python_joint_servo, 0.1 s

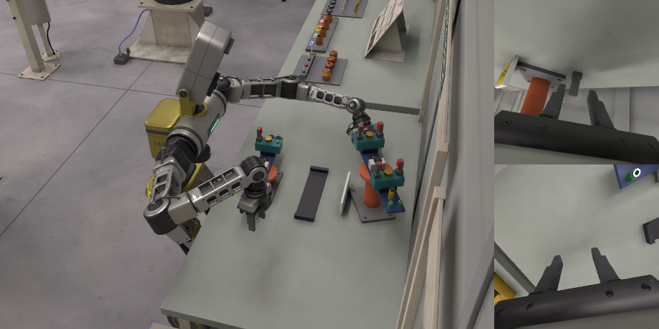R joints 116 73 -95 111 -75 106 -127, 370 -340 1022, 0 0 -100, 23 97 0, 50. L joints 75 38 -72 59 -71 50 -45, 668 190 913, 48 -62 -63, 79 62 0, 38. Torso joints 346. Base. Camera 743 -1414 2206, -26 72 -64, 95 30 -5
right.servo_j([2.030, 1.274, -1.653, 1.935, -1.312, 1.854, -2.214])
right.gripper.move(0.050)
left.servo_j([1.307, 0.665, -1.250, 1.025, -1.237, 0.881, -0.793])
left.gripper.move(0.038)
torso.move(0.346)
base.move(0.000, 0.000, 0.000)

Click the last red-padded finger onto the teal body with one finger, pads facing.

left.servo_j([1.301, 0.518, -1.212, 0.785, -1.182, 0.955, -0.987])
